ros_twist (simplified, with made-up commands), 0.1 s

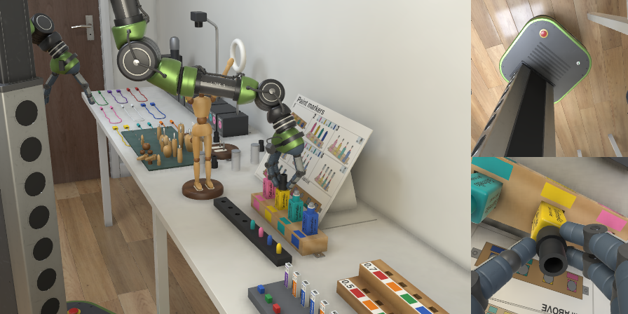R 312 -598 117, 0 7 -100, 4 100 7, 18, tips 0 -19 146, 12 17 147, -12 17 147. L 235 160 244, 0 0 -100, 57 -82 0, 126, tips 0 75 145, 12 -74 147, -12 -74 147. Base. Camera -928 -1288 697, 78 53 -34, 57 -82 1

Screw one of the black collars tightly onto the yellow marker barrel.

right_twist: {linear: {x: 0.000, y: 0.000, z: 0.000}, angular: {x: 0.00, y: 0.00, z: -0.98}}
right_gripper: {position: 0.001}
right_thumb: {thumb_x: 0.000, thumb_y: 0.093, thumb_z: -0.049}
right_index: {index_x: 0.000, index_y: -0.068, index_z: -0.034}
right_middle: {middle_x: 0.000, middle_y: -0.073, middle_z: -0.034}
left_twist: {linear: {x: 0.000, y: 0.000, z: 0.000}, angular: {x: 0.00, y: 0.00, z: 0.00}}
left_gripper: {position: 0.126}
left_thumb: {thumb_x: 0.000, thumb_y: 0.000, thumb_z: 0.000}
left_index: {index_x: 0.000, index_y: 0.000, index_z: 0.000}
left_middle: {middle_x: 0.000, middle_y: 0.000, middle_z: 0.000}
cmd_vel: {linear: {x: 0.000, y: 0.000}, angular: {z: 0.00}}
